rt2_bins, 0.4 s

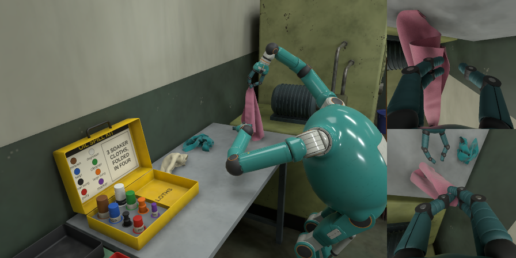R 526 -165 1203, 43 18 -88, 78 41 47, 0, tips 0 -1 144, 12 0 146, -12 4 147. L 550 -84 963, 51 -82 -27, 85 53 0, 27, tips 0 22 145, 12 -22 147, -12 -21 146. Base. Camera -196 1475 1643, 54 -76 -37, -83 -56 -6

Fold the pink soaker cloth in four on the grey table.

0 128 128 128 128 128 128 255 128 128 128 128 128 128 128 128 128 139 111 128 128 128 128 200 128 128 128 128 128 128 128 128 128 128 128 128
